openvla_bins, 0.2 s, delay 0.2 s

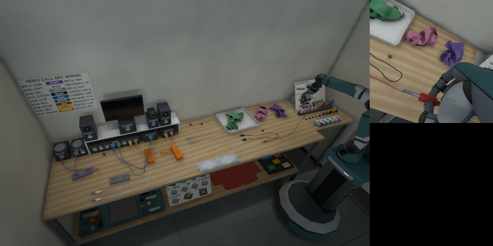R 967 -143 1619, -6 98 17, -8 -17 98, 2, tips 18 34 106, 19 57 108, 6 45 63. Base. Camera 1282, 3 -75 -66

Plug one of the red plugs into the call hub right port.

128 128 128 128 128 128 0 128 125 129 128 131 130 128 128 128 128 128 128
